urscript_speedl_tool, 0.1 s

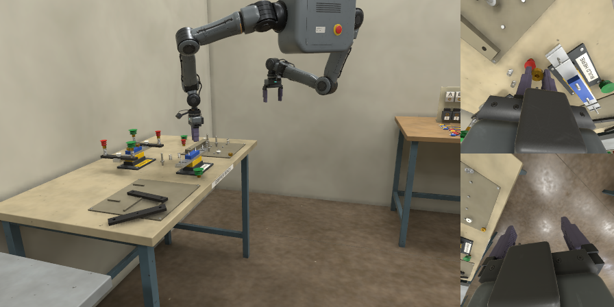R 250 273 2087, 0 100 0, 90 0 44, 94. L -198 429 1785, -1 100 1, 34 1 -94, 24. Base. Camera 544, -1 28 96, 100 3 0

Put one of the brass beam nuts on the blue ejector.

speedl(in_tool([0.000, 0.000, 0.000, 0.00, 0.00, 0.00]), a=5) # right
rq_move(0) # right
speedl(in_tool([-0.060, 0.153, -0.015, -0.07, 0.01, -0.70]), a=5) # left
rq_move(224) # left
set_base([0.000, 0.000, 0.00])
